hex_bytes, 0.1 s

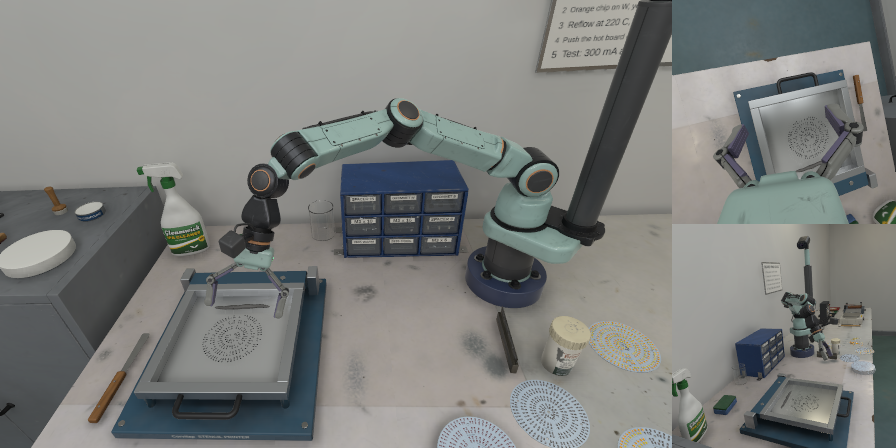R -166 423 398, -26 86 -44, -96 -27 4, 92. Camera 1400, -3 56 83, 100 6 0

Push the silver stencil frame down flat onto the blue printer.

done
